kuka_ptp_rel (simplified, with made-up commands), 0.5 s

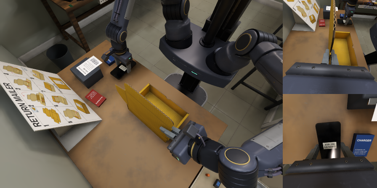R joints -10 31 -19 112 -17 38 3, 424 -252 30, 0 0 -100, 6 -100 0, 71. L joints 39 65 76 67 -33 78 -72, 578 140 166, -3 -77 -64, -100 5 0, 6. Torso joints 516. Base. Camera 713 165 643, -33 -33 -88, -68 74 -2

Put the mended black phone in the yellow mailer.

R: PTP_REL {A1 -1.72, A2 -1.92, A3 5.98, A4 -8.17, A5 -1.18, A6 11.98, A7 -12.36}
R: GRIP(61.5)
L: PTP_REL {A1 -0.06, A2 0.04, A3 -0.03, A4 -0.11, A5 -0.01, A6 0.04, A7 -0.02}
L: GRIP(0.3)
